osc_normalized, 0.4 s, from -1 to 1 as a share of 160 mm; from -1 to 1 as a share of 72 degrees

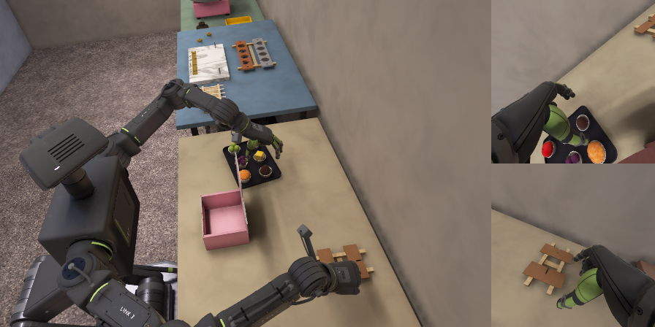R 663 -273 77, 2 33 -94, 100 -3 1, 60, tips 15 -5 125, 15 98 126, 6 44 74, -10 40 66, -21 39 60. L 547 159 133, 0 0 -100, -100 -1 0, 86, tips 15 4 124, 23 -94 126, 6 -98 125, -10 -40 66, -21 -39 60. Base. Camera 435 -677 923, 4 72 -69, 99 -14 -8

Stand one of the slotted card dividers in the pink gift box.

[-0.001, 0.275, -0.185, 0.000, 0.000, 0.000, 0.30, 0.002, 0.094, -0.099, 0.000, -0.094, -0.096, 0.000, 0.000, 0.000, 0.000, 0.000, 0.000, 0.000, 0.000, 0.000, 0.000, 0.002, 0.000, 0.000, 0.000, 0.000, -0.05, 0.000, -0.094, 0.003, 0.004, 0.089, 0.000, 0.000, 0.091, 0.000, 0.000, 0.000, 0.000, 0.000, 0.000, 0.000, 0.000, 0.000, 0.000]
